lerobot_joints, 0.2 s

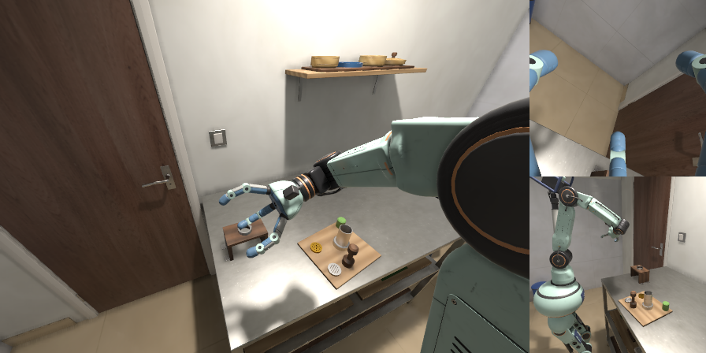R joints 9 6 116 64 94 -50, 349 174 413, -17 93 -32, 96 23 14, 116, tips 0 -67 147, 57 33 147, -57 33 147. Torso joints 311. Base. Camera 56 189 733, 81 -20 -56, -24 -97 0
{"j1.pos": 8.9, "j2.pos": 5.9, "j3.pos": 115.8, "j4.pos": 64.4, "j5.pos": 94.0, "j6.pos": -49.7, "grip.pos": 82, "thumb_x.pos": 0.0, "thumb_y.pos": -67.1, "thumb_z.pos": 146.6, "index_x.pos": 56.7, "index_y.pos": 32.7, "index_z.pos": 146.7, "middle_x.pos": -56.7, "middle_y.pos": 32.7, "middle_z.pos": 146.7, "t1.pos": 310.6, "forward.pos": 0.0, "left.pos": 0.0, "turn_left.pos": 0.0}

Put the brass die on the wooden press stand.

{"j1.pos": 9.7, "j2.pos": 8.9, "j3.pos": 113.0, "j4.pos": 56.2, "j5.pos": 88.0, "j6.pos": -49.8, "grip.pos": 69, "thumb_x.pos": 0.0, "thumb_y.pos": -61.1, "thumb_z.pos": 146.6, "index_x.pos": 46.7, "index_y.pos": 26.7, "index_z.pos": 146.7, "middle_x.pos": -46.7, "middle_y.pos": 26.7, "middle_z.pos": 146.7, "t1.pos": 310.6, "forward.pos": -0.1, "left.pos": 0.0, "turn_left.pos": 0.0}
